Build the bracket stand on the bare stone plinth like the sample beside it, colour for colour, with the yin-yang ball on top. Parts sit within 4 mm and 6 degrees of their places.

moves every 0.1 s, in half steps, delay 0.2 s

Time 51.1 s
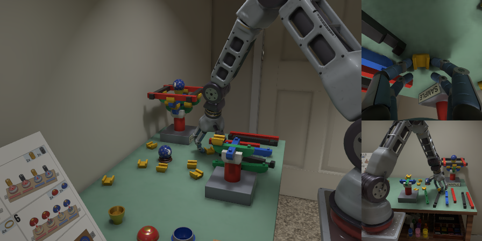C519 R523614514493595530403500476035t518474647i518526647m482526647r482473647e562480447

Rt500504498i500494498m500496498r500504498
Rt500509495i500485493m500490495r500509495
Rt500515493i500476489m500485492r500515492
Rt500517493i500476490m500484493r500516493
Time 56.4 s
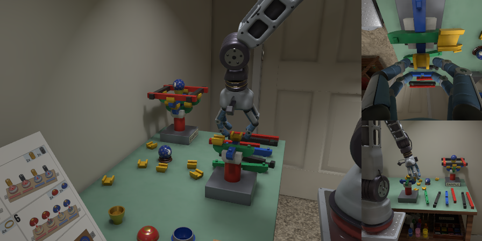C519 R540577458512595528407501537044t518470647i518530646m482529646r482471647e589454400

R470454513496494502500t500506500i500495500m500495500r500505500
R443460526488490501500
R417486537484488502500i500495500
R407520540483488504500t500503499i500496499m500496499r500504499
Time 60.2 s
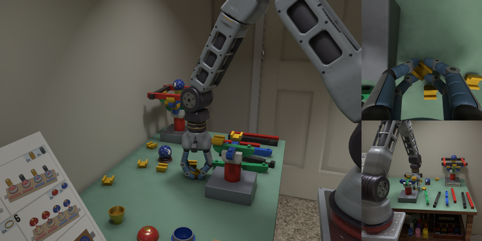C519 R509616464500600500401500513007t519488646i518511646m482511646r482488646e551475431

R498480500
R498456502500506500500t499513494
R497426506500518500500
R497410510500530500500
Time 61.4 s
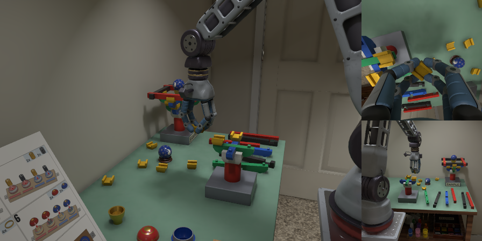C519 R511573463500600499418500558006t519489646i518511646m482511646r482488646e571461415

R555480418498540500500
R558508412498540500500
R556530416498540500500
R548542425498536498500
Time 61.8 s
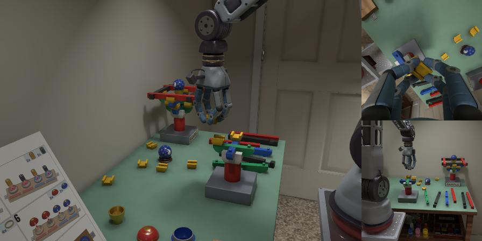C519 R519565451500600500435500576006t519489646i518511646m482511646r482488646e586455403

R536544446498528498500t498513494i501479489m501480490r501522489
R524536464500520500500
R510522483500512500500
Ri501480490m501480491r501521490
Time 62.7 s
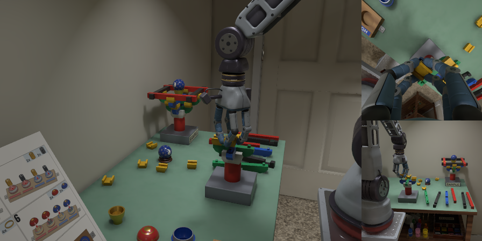C519 R530575434500600499460501592006t519489646i518511646m482511646r482489646e594453396

R500512500i501480490m501480490r501521490
R502522500502500500500i501480490m501480490r501521490
R500524500i501480490m501480490r501521490
R500518498i501480490m501480490r501521490
R500512498i501480490m501480490r501521490
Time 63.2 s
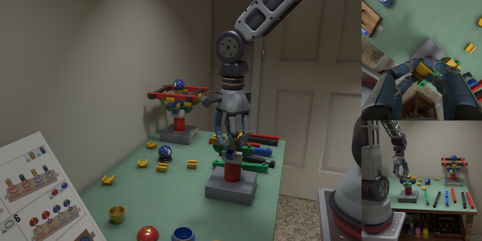C519 R531577434500600500460500592006t519489646i518511646m482511646r482489646e592453397

Ri501480490m501480490r501521489
Ri502480490m502480490r502521489
Ri502480490m502480490r502521489
Ri502480490m502480490r502521490
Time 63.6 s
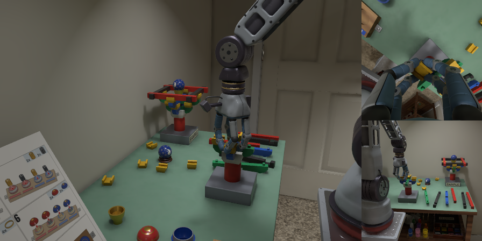C519 R531579434500600500460500592006t519489646i518511646m482511646r482489646e591454397

Rt499507497i501489496m501489496r501511496
Rt500499500i500499500m500499500r500501500
Ri500501500m500501500r500499500
hold
Rt500500499i500500499m500500499r500500499
Rt500499499i500500499m500501499r500500499
Rt500495500i500505500m500505500r500496500
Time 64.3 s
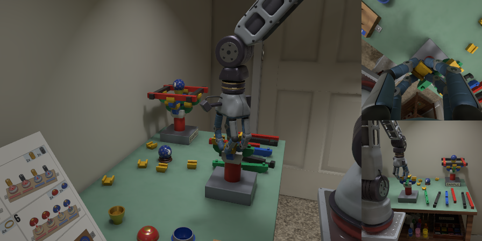C519 R531579434500600500460500592010t519487646i518513646m482513646r482486647e591454397

Rt499491500i500509500m500509500r500492500
Rt499492501i500510500m500509501r500491500
Ri500506500m500505500r500494500
Rt500499501i500502501r500498501
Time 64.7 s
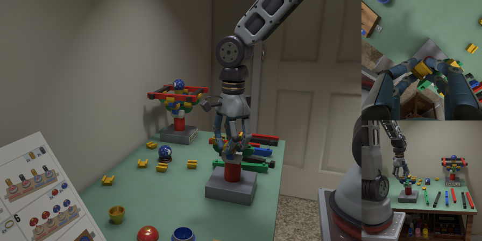C519 R531579434500600500460500592018t519482646i518517646m482517646r482483646e591454397

hold
Ri500499500
Ri500499500m500500501r500501500
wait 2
R500482500
R497462506
R486448533500508500500
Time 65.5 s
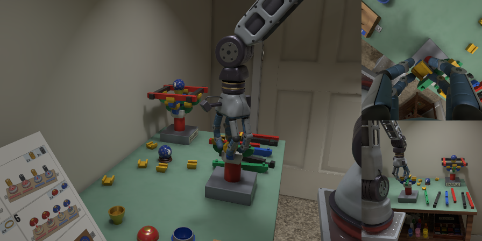C519 R531579434500600500460500592028t518478647i518522647m482522647r482478647e591454397

R473452565500516500500t500499500i500501500m500501500r500499500
R462466592500522500500t500495500i500505500m500504500r500495500
R456482604500524500500t500492500i500508500m500508500r500492500
R454504610500524498500t500491500i500509500m500509500r500490500
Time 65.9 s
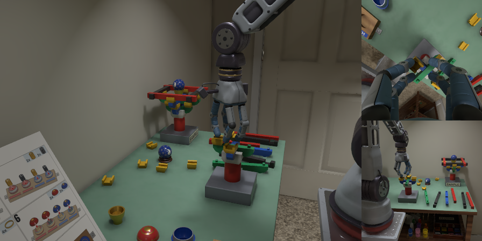C519 R528571440500600500465500594028t518478647i518522647m482522647r482478647e592453397

R454522608500524500500i500507500
R457544602502526500500
R462562592502526500500
R467584577502524500500
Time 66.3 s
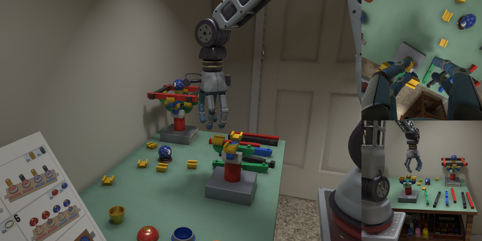C519 R519570461500600499481501598046t518469647i518531647m482531647r482469647e580457410

R473598559502524500500
R482606540502524500500
R489606525502524502500
R496588514502518502500
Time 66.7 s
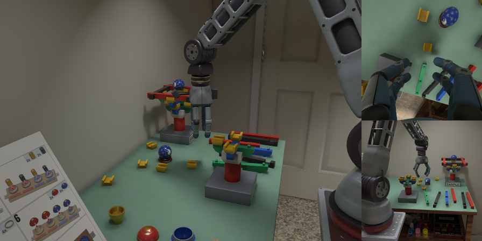C519 R512585477500600500498500600048t518468647i518532647m482532647r482467647e566466425

R497564506502512500500
R498532502500506500500
R500512500
hold
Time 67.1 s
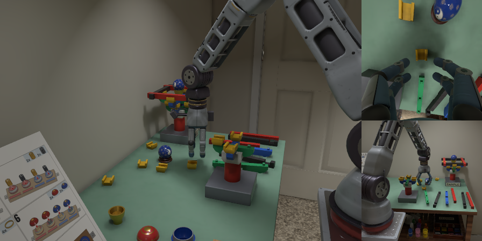C519 R511603481500600500511500599048t518468647i518532647m482532647r482467647e558473434

hold
hold
R498520498t500501500i500499500m500499500r500501500
R498540498t500505499i500494499m500493499r500507499
R500552498t500502500i500498500m500498500r500502500
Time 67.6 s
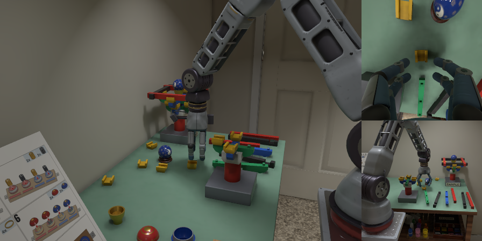C519 R511605481500600500512500599048t518468647i518532647m482532647r482467647e557474435

R500544500t500503499i500497499m500496499r500503499
R500528500t500499500i500500501m500501500r500499500
R500512500
Ri500501500
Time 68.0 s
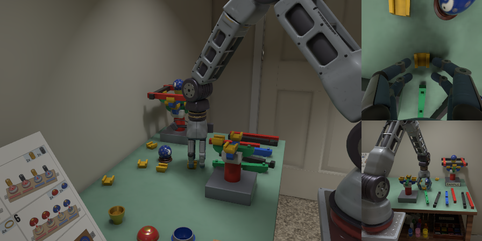C519 R511613481500600500512500599042t518471646i518529646m482528647r482471647e554478438

Rt500501500i500498500m500498500r500501500
Rt500505500i500495499m500495500r500505500
Rt500508500i500491500m500491500r500508500
Rt500511500i500489500m500489500r500511500
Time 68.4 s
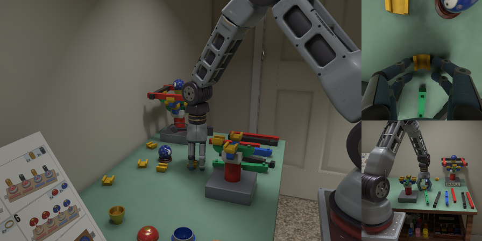C519 R511615481500600500512500599042t518471646i518529647m482528647r482471646e553479439

Rt500511500i500488500m500488500r500512500
Rt500502499i500497499m500497499r500503499
Rt500507497i500488495m500492496r500508496
Rt500513494i500479490m500486492r500514493
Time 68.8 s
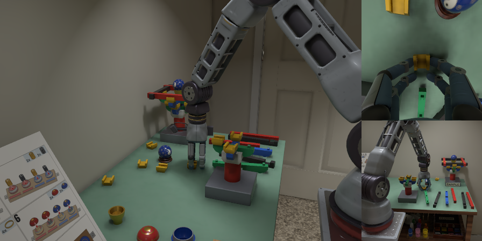C519 R511615481500600500512500599028t518479648i518522648m482516647r482482647e553479439

Rt500515494i500477490m500484492r500516493
Rt500518493i500476490m500486494r500514494
Ri500477491m500492497r500508497
hold
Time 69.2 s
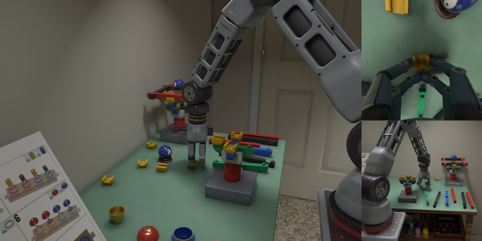C519 R511615481500600500512500599026t518478646i518521646m482505640r482493641e553479439

hold
R500478500
R500454500500502500500
R504424496500504500500
R509408493500508500500
R516394484500510500500
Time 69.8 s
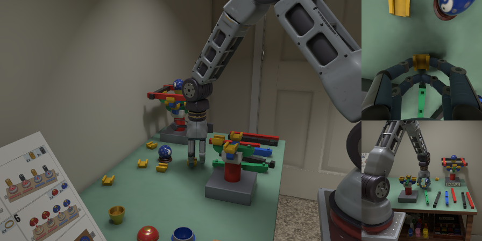C519 R511611481500600500513500599026t518479646i518521646m482505641r482493641e555477437

R523392474500510500500
R534398462498508500500
R543406452498508500500
R552418443498510500500
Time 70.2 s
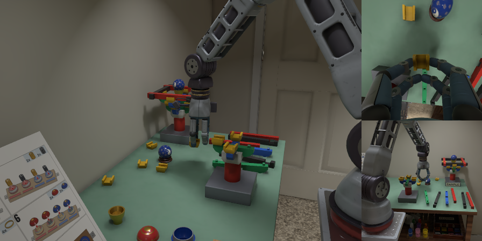C519 R514591478500600500519500598026t518479646i518521646m482505641r482493641e565467427

R560430434498510500500
R566444427498510500500
R571458423498510500500
R575472420498510498500
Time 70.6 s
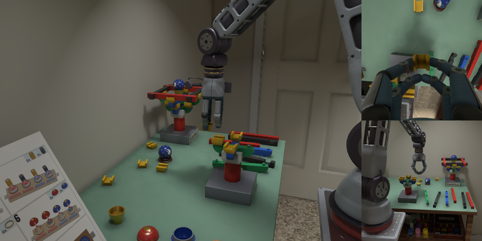C519 R522575468499600500524501597026t518479646i518521646m482505641r482493641e580458413

R575486418498508498500
R573504418498508500500
R569518425498508500500
R550530445498508500500
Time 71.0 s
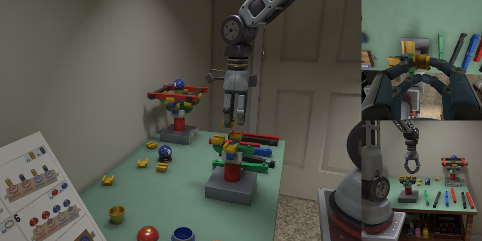C519 R538568451499600499531501595026t518479646i518521646m482505641r482493641e596453397

R528532469
R511524487
hold
hold
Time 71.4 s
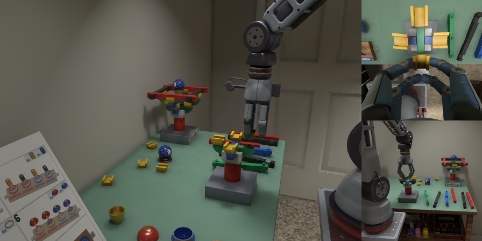C519 R548572439499600498535502593026t518479646i518521646m482505641r482493641e604453389

hold
hold
R498512500
R498522500
R500526500500502498500
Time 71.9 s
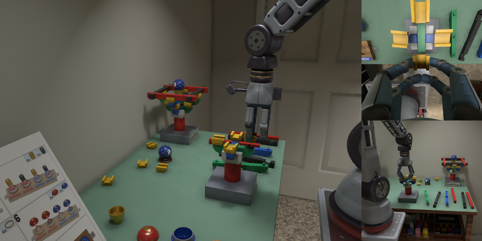C519 R549574439499600498536502593026t518479646i518521646m482505641r482493641e604453389

R500518500
R500510502500500500500
hold
R500500500
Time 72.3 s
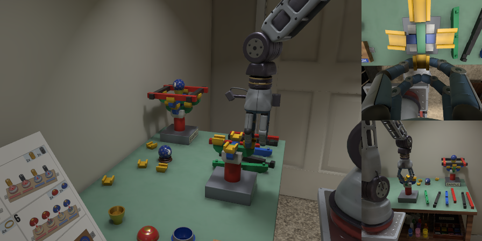C519 R549578439500600498536502593026t518479646i518521646m482505641r482493641e601453392

hold
hold
Rt500509497i500488496m500496498r500504498
Rt500501500i500499500m500499500r500501500
Rt500499500i500501500m500501500r500499500
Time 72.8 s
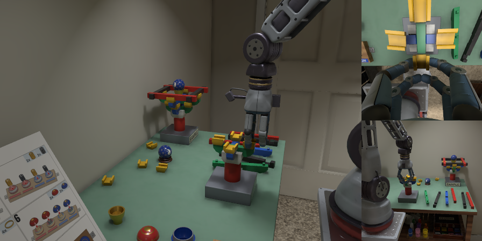C519 R549578439499600498536502593026t518479646i518521646m482505641r482493641e601453392

hold
Rt500499500i500500499m500501500r500499500
Rt500499500i500501500m500501500r500499500
Rt500495500i500504500m500505501r500495501
Rt500491499i500509500m500517503r500484503
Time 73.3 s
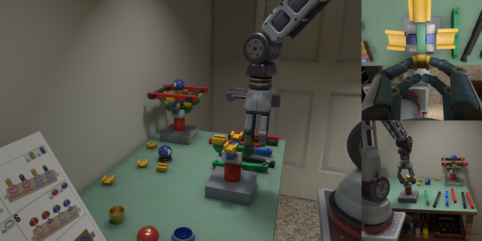C519 R549578439499600498536502593030t518477647i518523646m482506641r482492642e601453392

Rt500493500i500507500m500519504r500482504
Rt500497500i500504500m500517504r500485503
Rt500501500m500510502r500491502
Rm500505501
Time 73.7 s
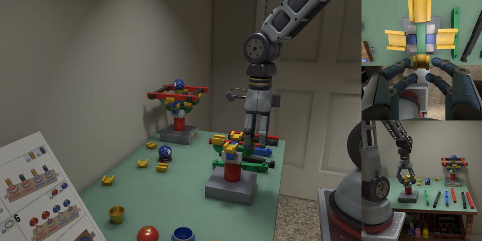C519 R549578439499600498536502593044t518469646i518529646m482519644r482480645e601453392

Rt500501500
Rm500502500r500498500
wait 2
R500484500500498500500
R500468500500494500500t500501500i500499500
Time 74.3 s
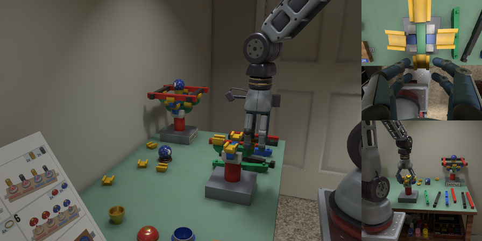C519 R549578439499600498536502593044t518470646i518530646m482529646r482470646e601453392

R498460500500482500500t500503499i500495499m500495499r500505499
R496468498500470500500t500501500i500499500m500500501r500501500
R492472497500462500500
R489474495502460500500i500502501m500502501r500498501
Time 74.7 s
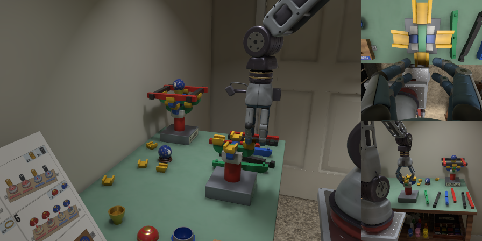C519 R549573439499600498531502595042t518471646i518529646m482529646r482471646e604453389

R485476494502460500500
R481478492500460500500
R477482491500460500500
R475486489500460500500
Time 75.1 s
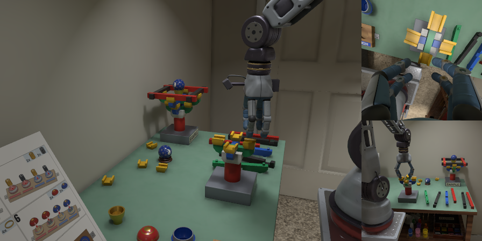C519 R547569438500600499508501600042t518471646i518529646m482529647r482471647e606453387

R475488489500460502500
R473492489500460502500
R473494487500460500500
R471498487500460500500
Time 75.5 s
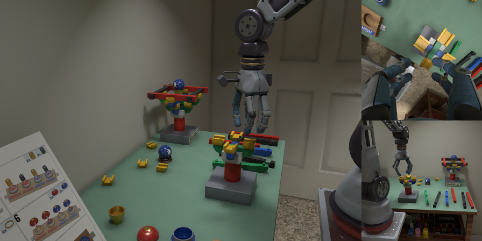C519 R542565436500600499477501597042t518471646i518530647m482529647r482470647e606453388

R471500489500460500500
R473502489500460500500
R473506489502460500500
R473510489502460502500
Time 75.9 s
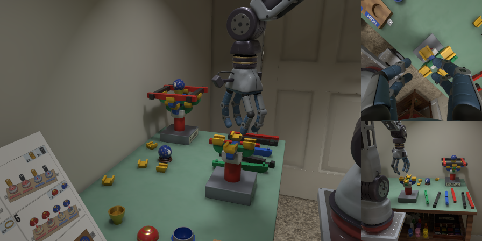C519 R536564433500600499451501587042t518471646i518530647m482529647r482470647e604453389

R475516489500460502500
R479520492500460500500
R485522494500462500500
R489524495500464500500
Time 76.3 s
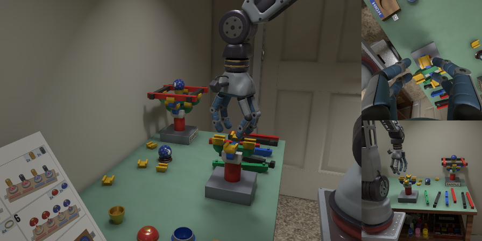C519 R531566431500600500429500570042t518471646i518530647m482529647r482470647e600453391

R494520495500470500500
R496514498500480500500
R500508500500490500500
hold
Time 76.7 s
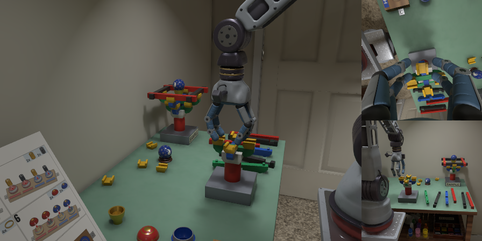C519 R529570430500600500415500552042t518471646i518530647m482529647r482470647e596453394

hold
hold
R500514500
R500528500500498500500
R500536500
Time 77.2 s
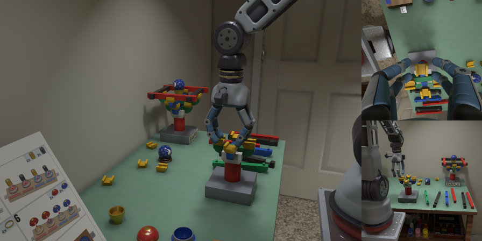C519 R528572430500600500411500546042t518471646i518530647m482529647r482470647e596453394

R500530500
R500520498
hold
hold
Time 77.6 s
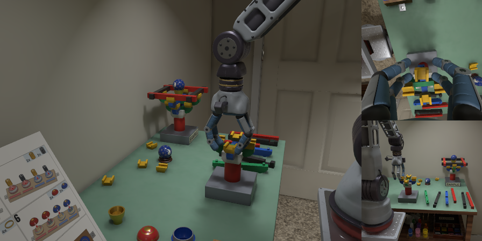C519 R528577430500600500411500545042t518471646i518530647m482529647r482470647e592453396

Rt500501500i500498500m500498500r500502500
Rt500505500i500495500m500495500r500505500
Ri500495500r500505500
Rt500505500i500495500m500495500r500505500
Rt500504500i500495500m500495500r500505500
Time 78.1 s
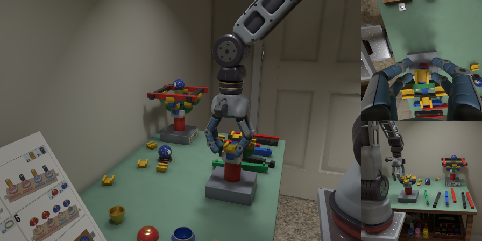C519 R528578430500600500411500545040t518472646i518528647m482528647r482472647e591454396

Rt500504500i500495500m500495500r500505500
Rt500504500i500495500m500495500r500505500
Rt500504500i500495500m500499500r500501500
Rt500504500i500495500m500500499
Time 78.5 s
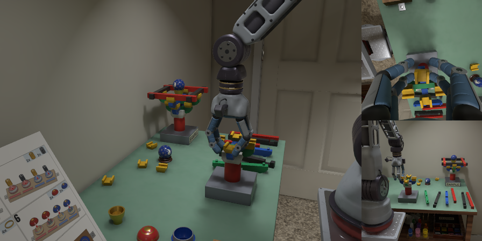C519 R528578430500600500411500545028t518478646i518522647m482523647r482477647e591454396

Rt500504500i500495500m500500499r500500499
Rt500504500i500495500
Rt500504500i500495500
Rt500504500i500495500
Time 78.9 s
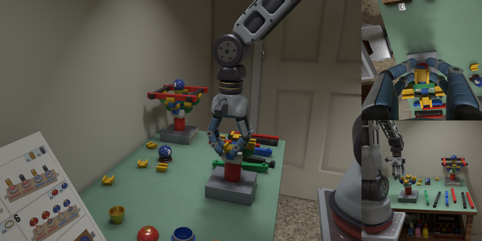C519 R528578430500600500411500545017t518483646i518517647m482523647r482477647e591454396

Rt500504500i500495500
Rt500504500i500495500
Rt500504500i500495500
Rt500504500i500495500
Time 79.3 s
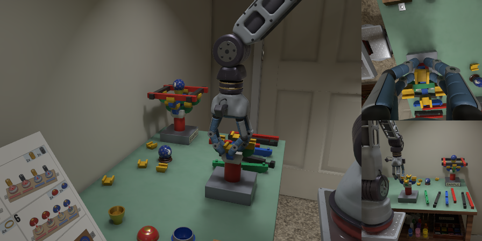C519 R528578430500600500411500545008t518487646i518512647m482523647r482477647e591454396

Rt500504500i500496500
Rt500504500
Rt500503498i500494496m500494498r500506498
Ri500493496m500493498r500507498
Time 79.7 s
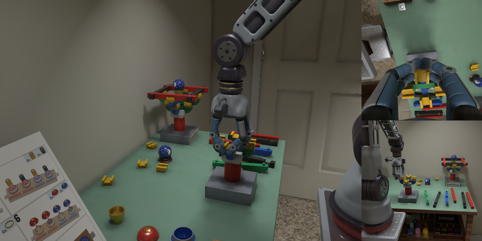C519 R528578430500600500411500545000t518493647i518507648m482523647r482477647e591454396

Rt500501498i500494497m500495499r500505499
Rt500502499
Ri500496498
hold
hold
hold
hold
hold
hold
hold
hold
hold
hold
hold
Rt500502499
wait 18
Rt500501499
hold
R502500500500496500500
R502500500500490500500i500497499
R502500500500486500500
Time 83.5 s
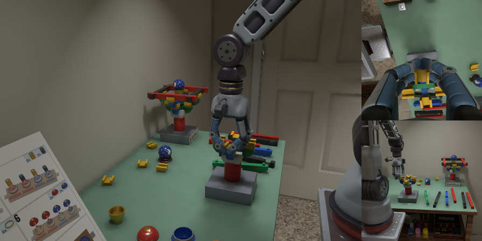C519 R528578430500600500411500545000t518492646i518505646m482522646r482478646e591454396

R502500500500486500500
R502500500500490500500
Rt500502500
hold
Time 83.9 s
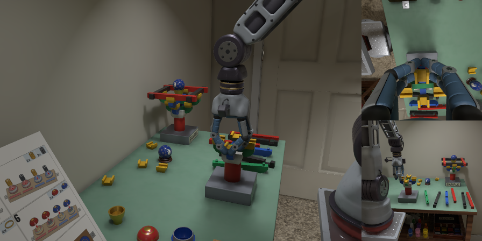C519 R529578430500600500408500538000t518492646i518505646m482522646r482478646e591454396

Rt500503500i500496499
Rt500503499i500496498
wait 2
Rt500498500i500501499m500497499r500503499
Rt500488501i500513501m500502500r500497500
Rt500481501i500522501m500507500r500493500
Rt500481500i500523501m500507500r500493500
